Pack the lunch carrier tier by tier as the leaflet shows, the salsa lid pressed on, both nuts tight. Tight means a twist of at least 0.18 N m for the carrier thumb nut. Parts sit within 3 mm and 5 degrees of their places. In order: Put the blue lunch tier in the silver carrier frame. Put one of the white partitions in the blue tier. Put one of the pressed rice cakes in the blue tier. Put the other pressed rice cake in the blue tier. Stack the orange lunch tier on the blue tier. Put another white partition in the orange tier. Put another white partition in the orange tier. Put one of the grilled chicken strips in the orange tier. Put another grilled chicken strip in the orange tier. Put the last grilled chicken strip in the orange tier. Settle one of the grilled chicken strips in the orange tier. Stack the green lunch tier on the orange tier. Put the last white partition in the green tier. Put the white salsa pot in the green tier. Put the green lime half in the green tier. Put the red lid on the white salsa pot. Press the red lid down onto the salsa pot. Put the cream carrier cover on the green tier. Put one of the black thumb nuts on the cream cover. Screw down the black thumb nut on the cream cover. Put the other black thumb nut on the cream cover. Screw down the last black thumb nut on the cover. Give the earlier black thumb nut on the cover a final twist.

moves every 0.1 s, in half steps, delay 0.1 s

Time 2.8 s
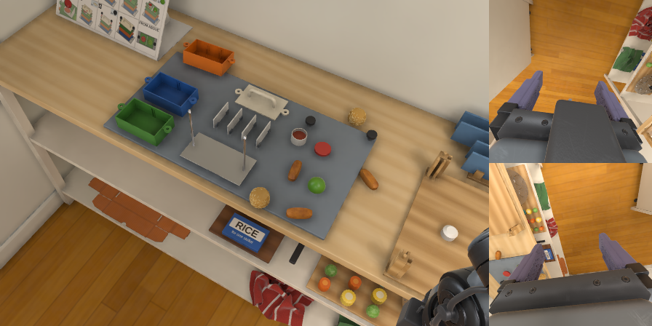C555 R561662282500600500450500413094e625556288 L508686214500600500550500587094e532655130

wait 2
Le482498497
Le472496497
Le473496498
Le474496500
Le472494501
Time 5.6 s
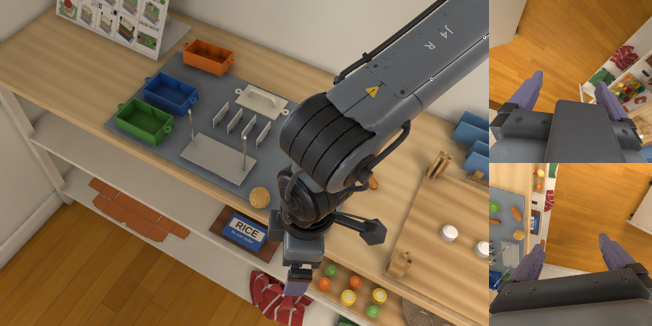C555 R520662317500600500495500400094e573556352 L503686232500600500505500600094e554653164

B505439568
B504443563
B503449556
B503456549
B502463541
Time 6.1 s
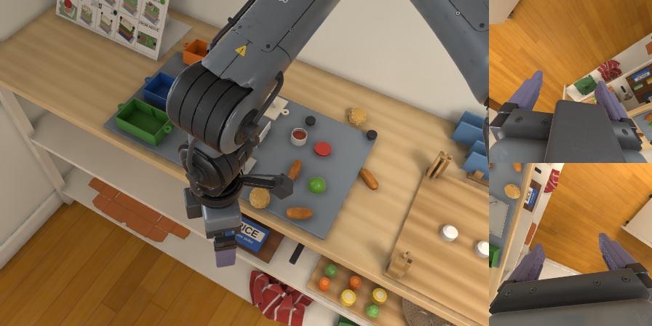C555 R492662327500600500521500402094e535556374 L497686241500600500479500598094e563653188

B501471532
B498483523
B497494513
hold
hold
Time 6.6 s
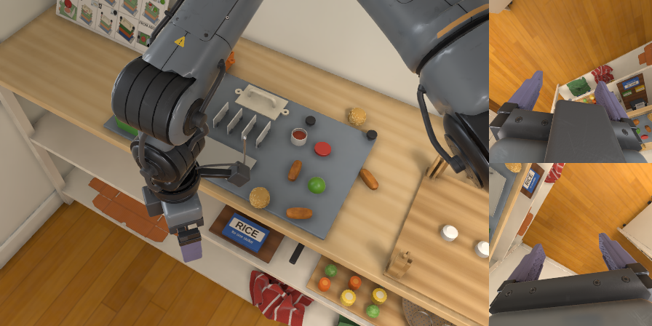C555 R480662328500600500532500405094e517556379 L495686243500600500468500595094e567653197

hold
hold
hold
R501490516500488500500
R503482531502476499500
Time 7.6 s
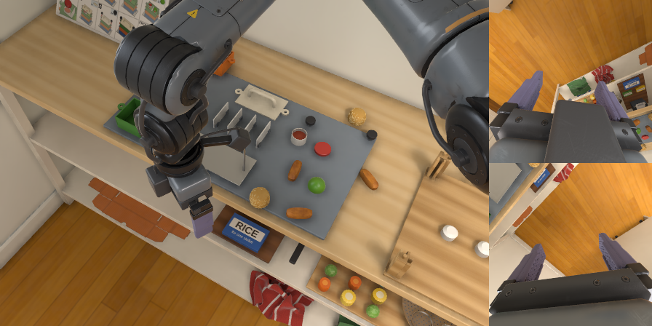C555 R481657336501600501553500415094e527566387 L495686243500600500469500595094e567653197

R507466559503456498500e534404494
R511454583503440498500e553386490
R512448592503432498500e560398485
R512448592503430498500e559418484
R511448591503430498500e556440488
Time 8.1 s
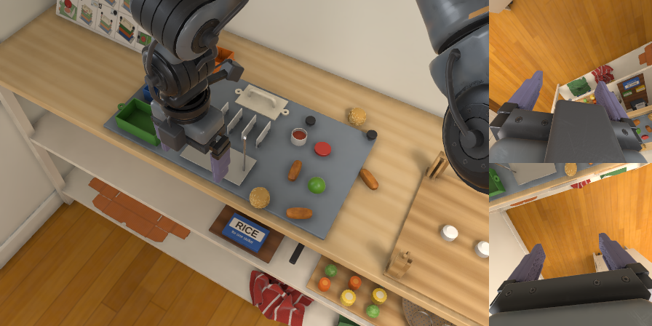C555 R484646354502600504586500449094e539543385 L495686243500600500469500595094e567653197

R509448592504430500500
R510448593504430500500
R511448591504428500500
R509448592506428501500
R509448592506430501500
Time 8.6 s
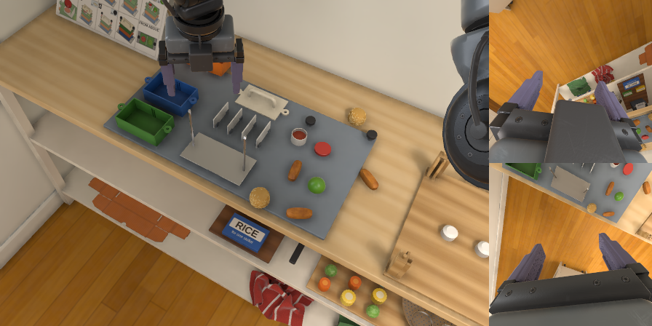C555 R487632380499600508599500515094e554528380 L495686243500600500469500595094e567653197

R509448592506430501500
R508448590504430502500e533492493
R508452583504434502500e531506504
R508458571504444502500
R505470552501458502500
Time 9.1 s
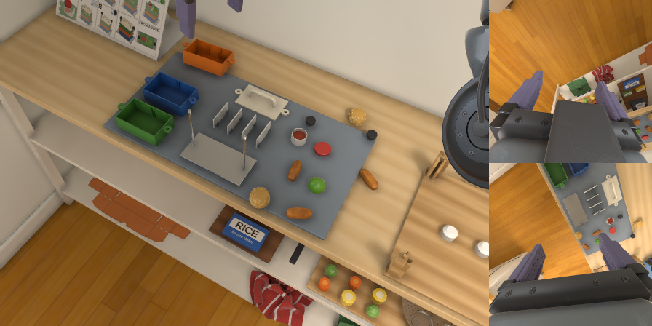C555 R489617405491599508569500573094e563522376 L495686243500600500469500595094e567653197

R503482534501472502500
R503490515
hold
R499500498500498500500
hold
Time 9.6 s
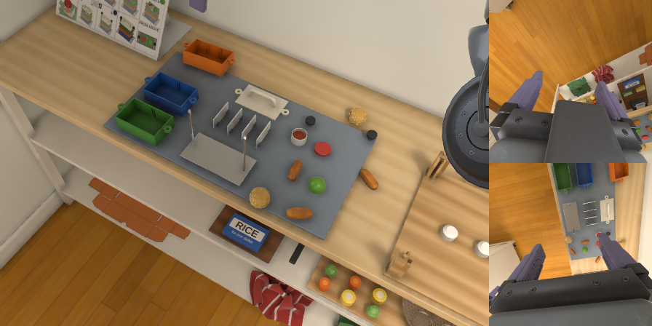C555 R490612413488599507551500586094e564520375 L495686243500600500469500595094e567653197

hold
R500502500
R500506500 L500504500
R500512500e498512501 L500512500e500512500
R500520500e500522500 L500520500e500522500
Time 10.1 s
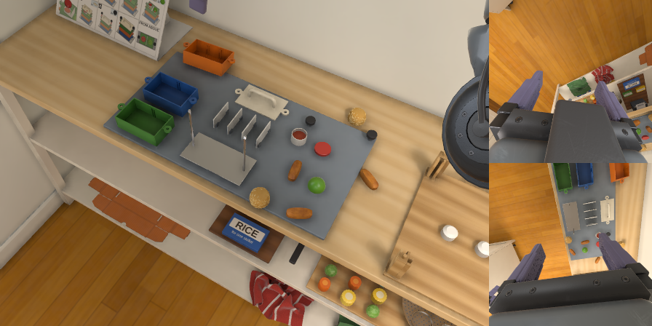C555 R490613413488599507550500587094e564521375 L495686243500600500469500595094e567653197

R500528500e500530500 L500526500e499530498
R500534500e500536500 L500534500e499536498
R500540500e500540500 L500542500e500540500
R500546500e499542503 L500548500e504542502
R500552500e498544504 L500550500e505542504
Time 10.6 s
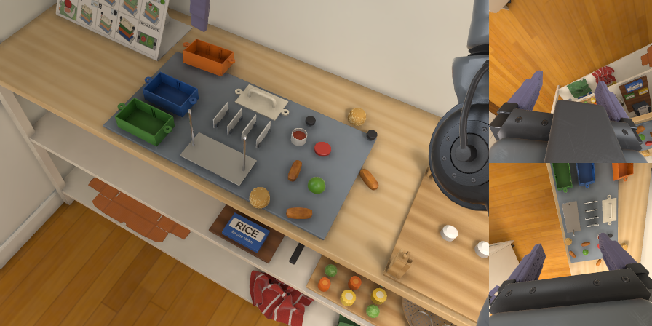C555 R490623413488599507550500587094e564529375 L495696243500600500468500595094e567662197

R500546500e499542503 L500546500e503542501
R500538500e500540500 L500540500e499540498
R500536500e500540500 L500538500e499540498
R500540500e500540500 L500538500e500540500
R500542500e500540500 L500540500e500540500
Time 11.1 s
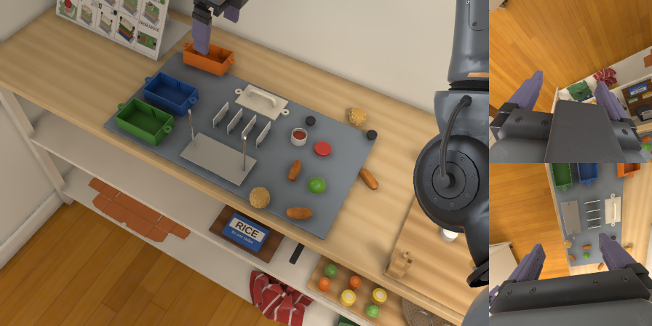C555 R490635413488599507550500587094e564541375 L495709243500600500468500595094e567673198

R501540502e500540500 L500540500e500540500
R500540500e500540500 L500540500e500540500
R500538500e500540500 L500538500e500540500
R500540500e500540500 L500540500e500540500
R500540500e500540500 L500540500e500540500
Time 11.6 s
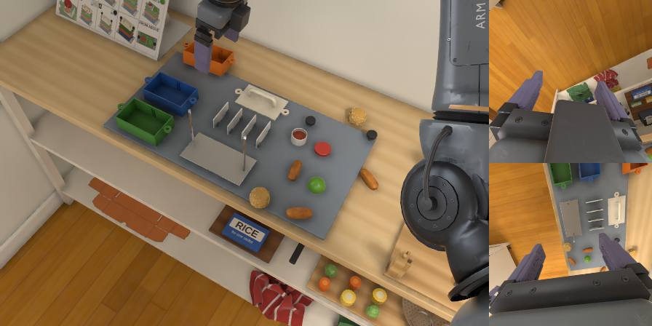C555 R490647413488599507550500587094e564553375 L495720243500600500469500595094e568685198

R500538500e499538498 L500538500e500540500
R500540500e500540500 L500540500e500540500
R500538500e500540500 L500540500e500540500
R500540500e500540500 L500540500e500540500
R500538500e500540500 L500538500e499540498
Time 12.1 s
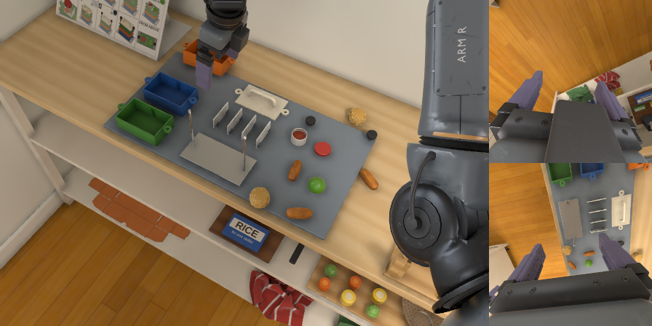C555 R490658413488599507550500587094e564564375 L495731243500600500469500595094e568696198

R500540500e500540500 L500538500e499540498
R500540500e500540500 L500540500e500540500
R500540500e500540500 L500540500e500540500
R500540500e500540500 L500540500e500540500
R500540500e500540500 L500540500e500540500
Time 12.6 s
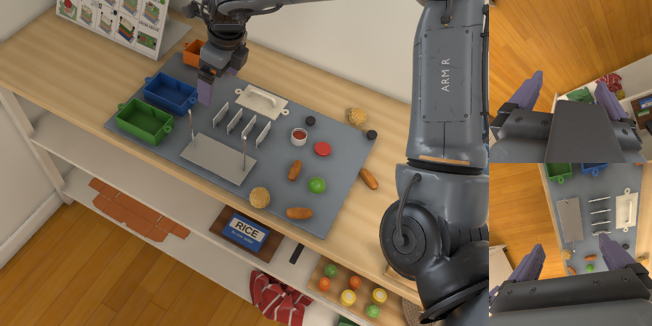C555 R490669413488599507550500587094e564575375 L495742243500600500468500595094e568707198

R500540500e500540500 L500540500e500540500
R500540500e500540500 L500540500e500540500
R500540500e500540500 L500540500e500540500
R500538500e500540500 L500540500e500540500
R500534500e501538497 L500534500e497540499
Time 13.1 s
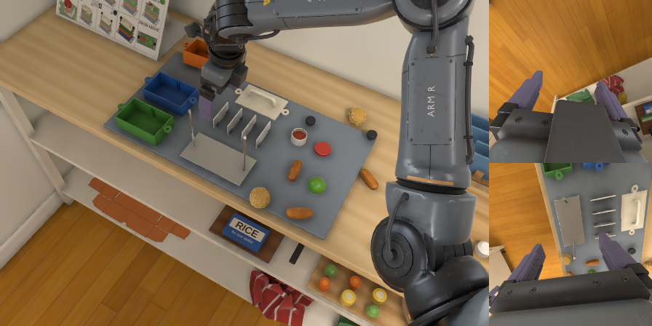C555 R490681413488599507550500587094e564587375 L495754243500600500469500595094e568719198

R500528500e501534494 L500526500e493538497
R500518500e501524497 L499518498e496526498
R500510500e500512500 L500512500e500512500
hold
hold
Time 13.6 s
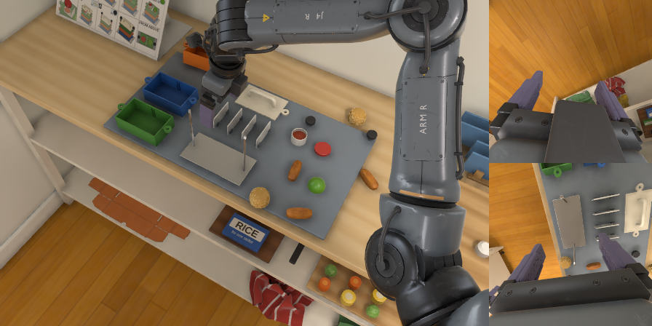C555 R490686413488599507550500587094e564594375 L495759243500600500469500595094e567727197

hold
hold
hold
R496490505500502500460e502506506
R492480510501504502460e502514511
R483494525502508503460e490518514
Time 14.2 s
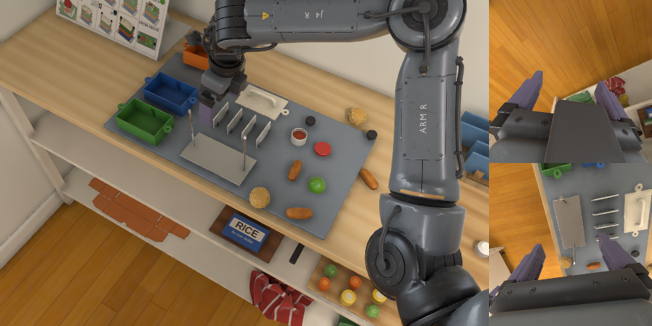C555 R489684414488599507551500586094e564595375 L495759243500600500469500595094e567727197

R475514542502512503460
R461530561506518506460
R450538577507524507460
R445544588508526509460
R441546593509528511467
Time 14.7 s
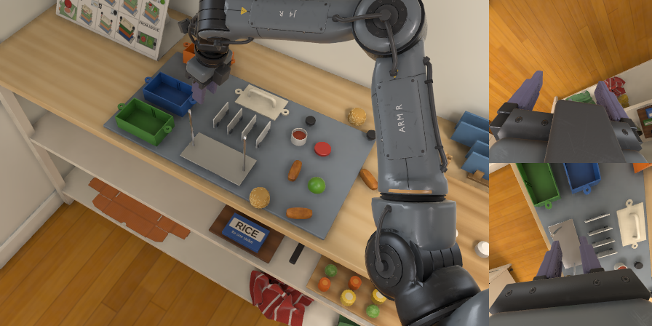C555 R479691430484598513565500576025e555603381 L495759243500600500469500595094e567727197

R439546594509528511500
R441544593510526508500
R452538576510522505500
R464532559508518505500
R469534548508516505500
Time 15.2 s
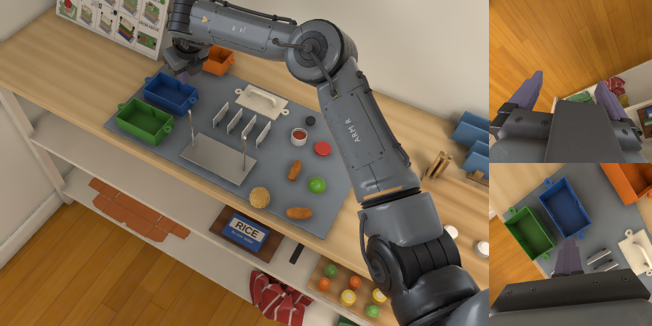C555 R465702453482595525581500559000e534621384 L495759243500600500468500595094e567727197

R477550538507512503500 L500500500
R485560524504506502500
R493552512
R498536504
R497516502501500502500
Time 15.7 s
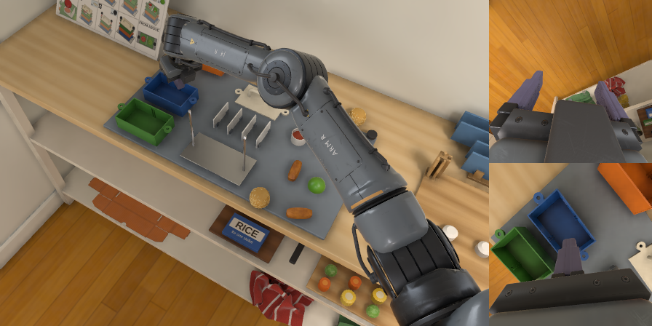C555 R461715461483594529585500553000e523633383 L495759243500600500469500595094e567727197

R497504499
hold
hold
R500520500
R500538500
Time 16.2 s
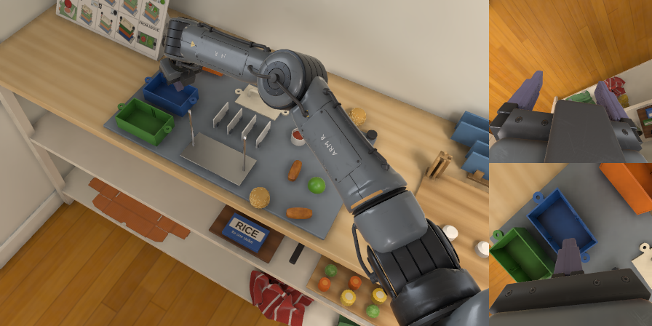C555 R460717461482594529585500553000e523634384 L495759243500600500469500595094e567727197

R502544499
R505540497
R517528489495500496500
R529512479488500493500
R536504475486500493500
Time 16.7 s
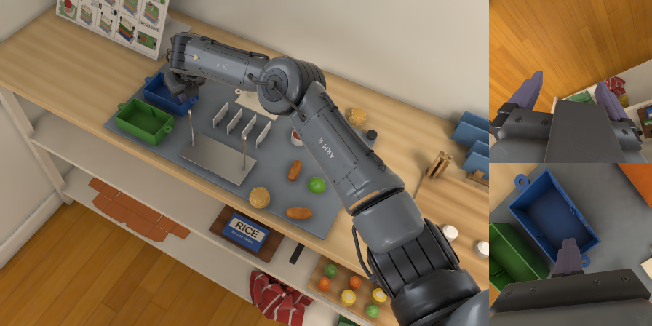C555 R463727459484595526585499553000e523639384 L495759243500600500469500595094e567727197

R540504474486500493500
R540502474487500491500
R533502477490500492500
R519500488
R505500497497500499500
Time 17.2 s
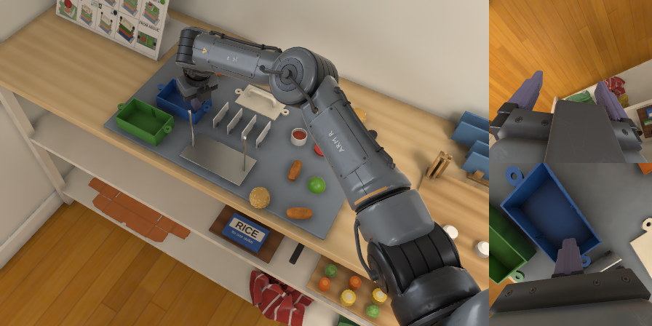C555 R473728452491598516585500553000e529636387 L495759243500600500469500595094e567727197

R500500500
hold
R500496500
R500476500
R498456501500498500500
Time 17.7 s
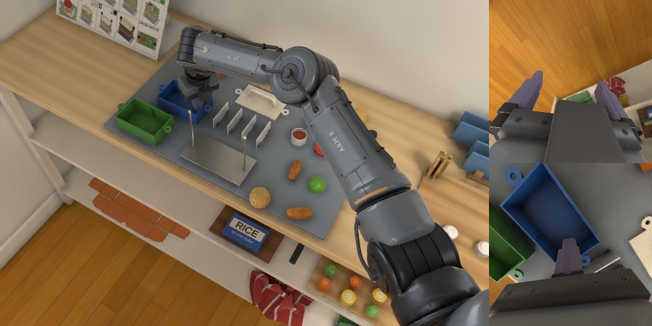C555 R473727452490598515585500553000e529636387 L495759243500600500469500595094e567727197

R488452508503488501500
R476460515504474502540
R462480527505456504540
R453500535507444507540
R459508529507450507540
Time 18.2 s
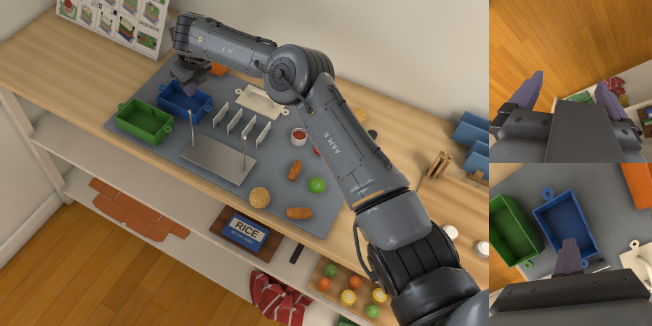C555 R466717457484598515568500573004e526632384 L495759243500600500469500595094e567727197

R470508519503464505540
R483504511502482503540
R495502503501494502540
R498500501501500502539
hold
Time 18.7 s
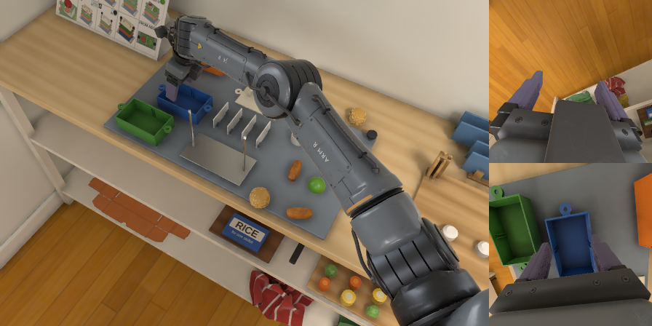C555 R461718460478597513550500587076e521638383 L495759243500600500469500595094e567727197

R498500501500500500500
hold
R500500500
hold
hold
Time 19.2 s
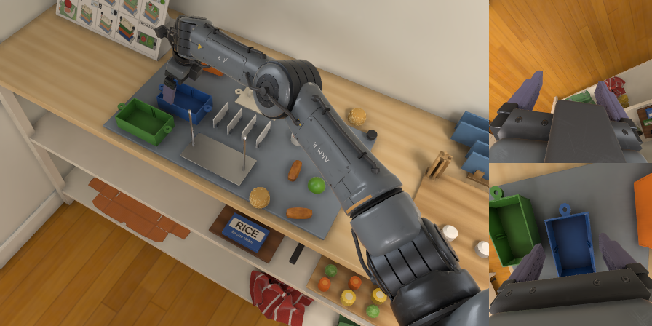C555 R461718460478597513550500586094e521638383 L495759243500600500469500595094e567727197

R500520500
R500540500
R502546499
R500540500
R498524501
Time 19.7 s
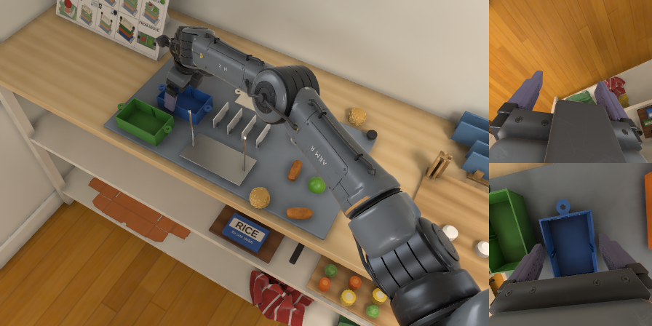C555 R461726460478597513550500586094e521642384 L495759243500600500469500595094e567727197

hold
hold
R500500500498500501460
R502500499498500501460
R502500499500500500460
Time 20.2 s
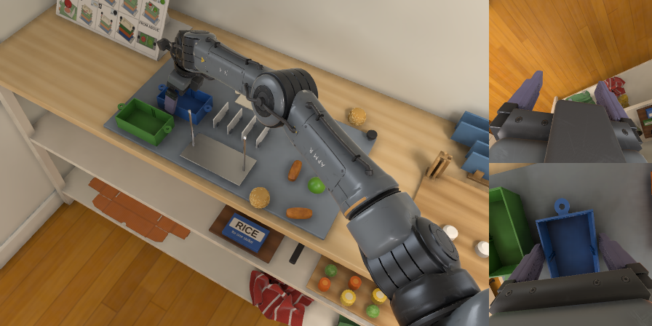C555 R461728460478597513550500586094e521644384 L495759243500600500469500595094e567727197

hold
hold
R500500500500500500460
R500500500500500500490
R500500500500500500490
R500500500500500500490
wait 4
R498478501
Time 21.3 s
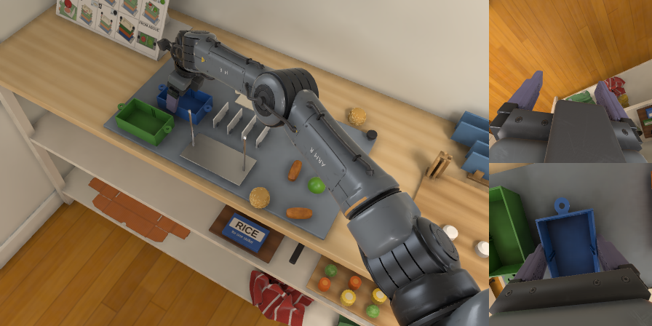C555 R461728460478597513550500586081e521644384 L495759243500600500469500595094e567727197

R498450501
R497418499
R500396500
R504386495
R509392485
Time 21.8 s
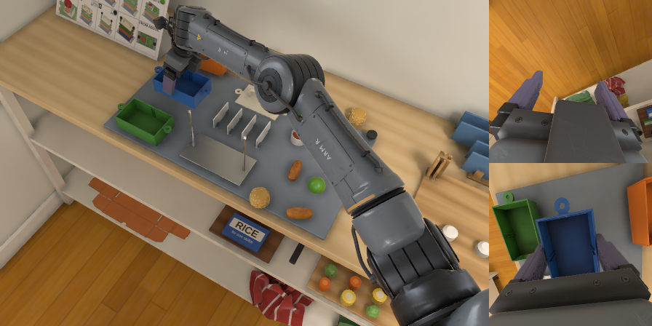C555 R461709460477597513550500586081e522635383 L495759243500600500468500595094e567727197

R517420468
R526446452
R531460444
R536470434
R541480426
